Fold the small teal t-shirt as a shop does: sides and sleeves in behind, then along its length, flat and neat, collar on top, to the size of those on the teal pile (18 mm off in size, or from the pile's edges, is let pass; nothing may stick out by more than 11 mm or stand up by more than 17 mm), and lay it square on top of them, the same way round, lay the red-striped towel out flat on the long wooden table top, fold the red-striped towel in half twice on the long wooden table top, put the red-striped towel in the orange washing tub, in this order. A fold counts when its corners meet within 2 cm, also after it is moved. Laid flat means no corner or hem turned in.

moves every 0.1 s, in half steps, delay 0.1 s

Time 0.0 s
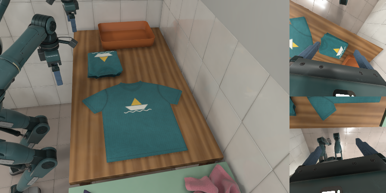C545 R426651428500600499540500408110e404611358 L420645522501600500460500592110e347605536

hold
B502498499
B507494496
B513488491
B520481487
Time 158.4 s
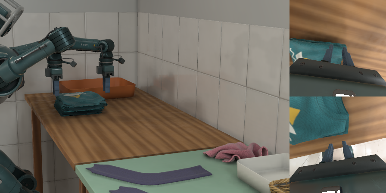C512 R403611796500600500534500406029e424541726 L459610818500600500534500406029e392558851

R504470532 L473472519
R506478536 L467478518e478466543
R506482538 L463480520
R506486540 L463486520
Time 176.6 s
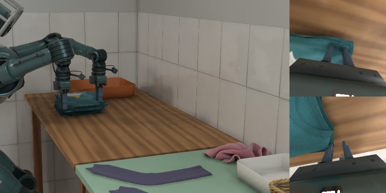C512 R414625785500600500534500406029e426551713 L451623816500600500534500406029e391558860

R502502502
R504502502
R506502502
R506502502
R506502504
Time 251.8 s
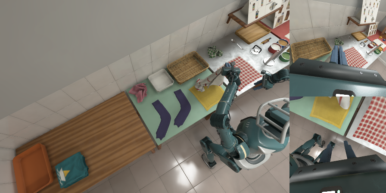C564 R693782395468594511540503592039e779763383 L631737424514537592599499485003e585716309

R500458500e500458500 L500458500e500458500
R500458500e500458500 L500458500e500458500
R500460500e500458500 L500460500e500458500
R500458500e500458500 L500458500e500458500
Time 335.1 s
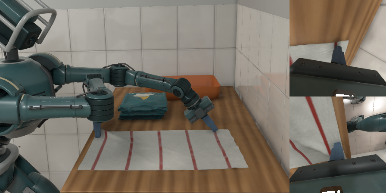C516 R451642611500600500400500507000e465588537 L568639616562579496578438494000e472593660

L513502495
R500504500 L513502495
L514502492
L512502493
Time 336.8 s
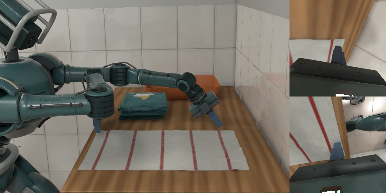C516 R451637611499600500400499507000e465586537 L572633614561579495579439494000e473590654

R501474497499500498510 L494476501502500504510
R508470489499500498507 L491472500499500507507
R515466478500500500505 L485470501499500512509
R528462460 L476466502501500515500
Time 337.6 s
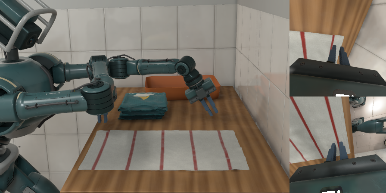C516 R460622599500600500400500507012e465579525 L564621615550587496587450494012e473583655

R563466414500500500504e482474421 L447472503502500517504e494476523
R563474418e481482426 L449480502500500516500
R563480423500500500503e481490440 L451486506500500516500
R559490432 L452494503501500518500
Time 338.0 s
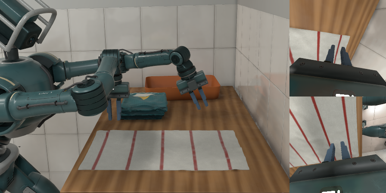C516 R473615581500600500400500507020e461574508 L553615616539592497592460493020e472578660

R554496437 L454498504502500517505
R551502443 L455500501501500515500
R550504446499502498505 L456502503501500515500
R549504448 L456504503501500515500
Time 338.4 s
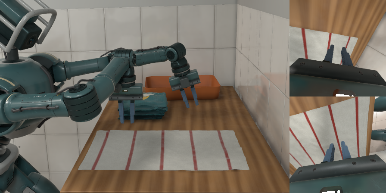C516 R484614568500600500400500507023e458574499 L543614616529596498596471493025e471578664

R548504449500500500500 L458504502501500515505
R547506452 L458504502501500515500
R544508456500500500504 L461506503501500515500
R543508458 L461508503500500513500e496498514
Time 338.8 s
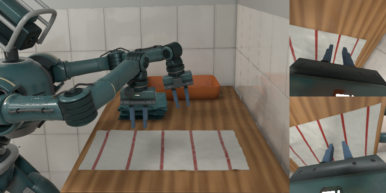C516 R494615557500600500400500507028e456576494 L534615617518598499598482493030e470578666

R542510459 L462510500500500513503
R539512463 L464510501499500512500
R537516467499500498503 L467512502499500512500
R534516470 L470512503501500511500
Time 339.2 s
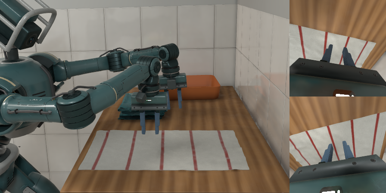C516 R503617548500600500400500507032e455577492 L526616617509600499599491493033e469579669

R530514472 L470514500501500511503
R527514474500500500500 L473512501502500508500
R523514479 L476512502501500506500
R514508488 L485508501500500504500
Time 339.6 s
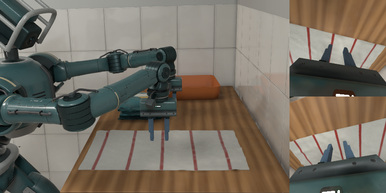C516 R510620542500600500400500507035e455578492 L520619618502600500600498493036e469581671

R505502497
hold
hold
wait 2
R500512500 L500510500
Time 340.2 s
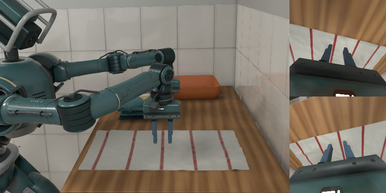C516 R512622541500600500400500507035e455579492 L518620618500600500600500493036e468581672

R500524500 L500524500
R502534499 L500536500
R502538499 L498540501
R500544500 L498544501
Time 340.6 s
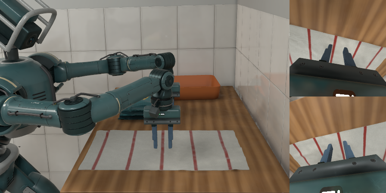C516 R512627541500600500400500507035e455581492 L518626618500600500600500493036e468584672

R500548500 L498546501
R501544502 L498546501
R500542500 L498542501e499514503
R500536500 L498536501e497512504
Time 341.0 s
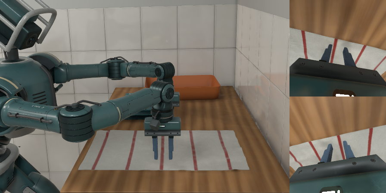C516 R512636541500600500400500507035e455585491 L518635618500600500600500493036e468588673

R500528500 L498528501e497510504
R500514500 L500516500
R500506500
hold
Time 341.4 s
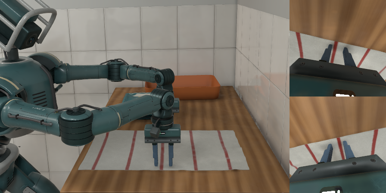C516 R512641541500600500400500507035e455588491 L518640618500600500600500493036e467590674

hold
R500502500 L498502501
R500504500 L497504499
R500506500 L496506500
R500508500 L497508499
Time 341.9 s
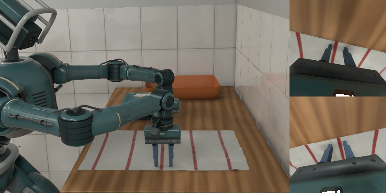C516 R512642541500600500400500507035e455588491 L517641618500600500600500493036e467591674

R498508501 L500508500
R500508500 L500510500
R500508500
L500508500
R500510500
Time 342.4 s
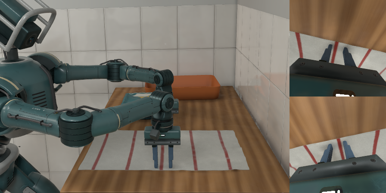C516 R512643541500600500400500507035e455589491 L517641618501600500600499493036e467591674

hold
R500508500498500501496 L500508500499500503495
hold
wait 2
R502508499501500502495 L500508500500500500495
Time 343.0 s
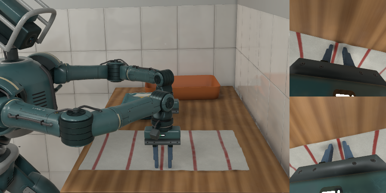C516 R512643541500600499400500507031e455589492 L517641618500600500600500493031e467591674

hold
hold
hold
R500508500500500500496 L498510501501500502495
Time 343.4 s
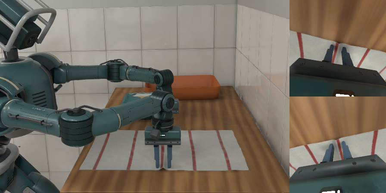C516 R512643541500600500400500507026e455589492 L517641618501600500600499493026e467591674

hold
L500508500
hold
R500508500500500500495 L500508500499500503496
hold
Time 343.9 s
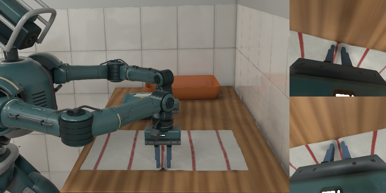C516 R512643541500600500400500507022e455589492 L517641618501600500600499493022e467591674

hold
hold
R500508500501500502495 L498508501500500500495
hold
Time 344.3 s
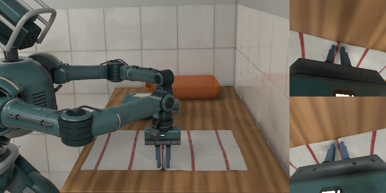C516 R512643541500600500400500507013e455589492 L517641618500600500600500493014e467591674

hold
L501510502
R500508500500500500494 L501510502501500502494
R500508500500500500494 L500508500501500502494
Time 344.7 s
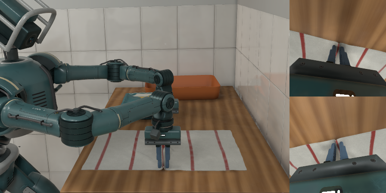C516 R512643541500600500400500507008e455589492 L517641618501600500600499493009e467591674

R500508500500500500495 L498508501501500502495
hold
hold
L500510500
hold
L500508500
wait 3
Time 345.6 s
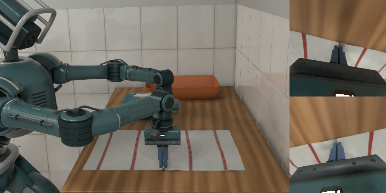C516 R512643541500600500400500507002e455589492 L517641618501600500600499493002e467591674

hold
R501496497 L501498502
R501486497 L503488501500500500500
R504474498499500498500 L505476502499500498500
R504468500 L504466503
R504464500500500496500 L504464503501500497500
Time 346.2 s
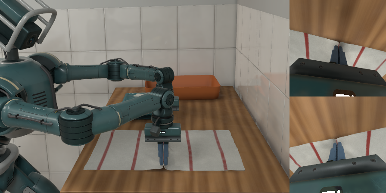C516 R512639540501600499400501507002e455587491 L518638618501600500600499493002e467590674

R504464500 L507466501500500496500
R506462499500500496500 L510462501500500496500
R510460501500500496500 L509460504500500496500
R511458503499498494500 L511458503499500494500
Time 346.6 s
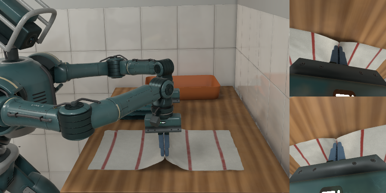C516 R513631540504600500400504507002e455584491 L519630619504600500600496493002e468587674

R514456504500498491500 L516458505500500491500
R518456504499500489500 L519456506500500491500
R521456505500500491500 L522454507500500491500
R523454506500500491500 L523454506499500489500
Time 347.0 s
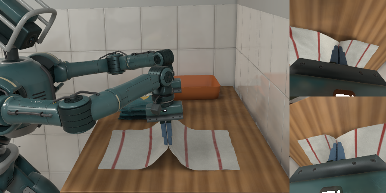C516 R517622541510600499401510507002e456580492 L523620620509600499599490493002e468583674

R526452506499500489500 L526454506499500489500
R527452508499500489500 L529454507499500489500
R530452509499500489500 L532452508501500488500
R533452510501500488500 L532452508501500488500e500470491
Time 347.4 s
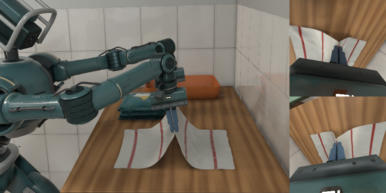C516 R522612543517599499402517507002e457575496 L528610621517599498598483493002e468578673

R534450509501500488500 L534452509499500489500
R534450509499500489500 L534452509499500489500
R534452509499500489500 L533454507499500489500
R533456507498500488500 L533452507501500488500
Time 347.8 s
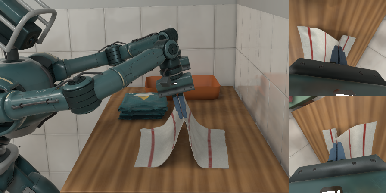C516 R529601545524597498403524507002e458570501 L535600623524597498597476493002e468573671

R533454507500500487500 L535454506501500488500
R532456505500500487500 L534454504500500487500
R532456505500500487500 L532458505500500487500
R532458505498500488500 L532458505500500487500
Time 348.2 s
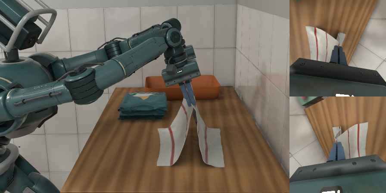C516 R536592546533595498406533506002e459565507 L542591624532595498594468493002e468568667

R534458504498500488500 L534460504498500488500
R532462505501500488500 L534462504498500488500
R531464504501500488500 L532464505500500487500
R530466504498500488500 L530466504501500488500
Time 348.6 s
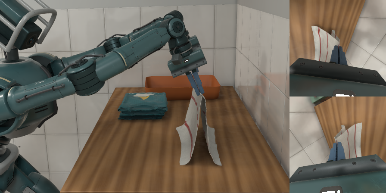C516 R543584547540592497409540506002e460561514 L549582625540591497591460493002e469564663

R530468504499500489500 L530468504499500489500
R530470504499500489500 L530470504499500489500
R527472504500500491500 L527474504500500491500
R524476503500500491500 L524474503500500491500
